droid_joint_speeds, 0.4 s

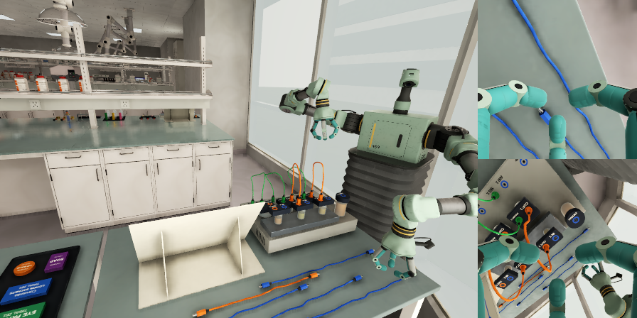R joints 109 50 -75 120 -98 115 129, 374 -172 400, 0 26 -97, 0 97 26, 40, tips 0 -28 133, 24 14 133, -24 14 133. L joints 73 35 -83 75 -134 101 84, 578 247 74, 0 0 -100, 26 97 0, 26, tips 0 21 133, 18 -10 133, -18 -10 133. Torso joints 417. Base. Camera 1366 384 658, -61 -72 -33, -77 63 4

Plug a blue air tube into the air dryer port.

[0.00, 0.00, 0.00, 0.00, 0.00, 0.00, 0.00, 0.72, 0.000, 0.000, 0.000, 0.000, 0.000, 0.000, 0.000, 0.000, 0.000, -0.19, -0.07, 0.03, -0.14, -0.05, -0.21, 0.06, 0.82, 0.000, 0.000, 0.000, 0.000, 0.000, 0.000, 0.000, 0.000, 0.000, 0.000, 0.000, 0.000, 0.000]
